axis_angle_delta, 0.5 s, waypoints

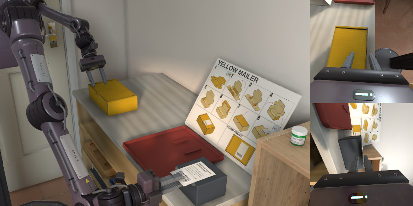R 361 -683 69, 100 0 0, 0 0 100, 17. L 405 45 105, 4 -63 -77, -100 0 -5, 45. Base. Camera -124 -1415 748, 44 79 -44, 87 -49 0

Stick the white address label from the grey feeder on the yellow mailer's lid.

right position: 0.1 0.0 0.0; gripper: 0.9
left position: 7.1 3.0 2.0; rotation: 0.85 0.52 0.02 4.1; gripper: 3.9
base: 0.0 0.0 0.0
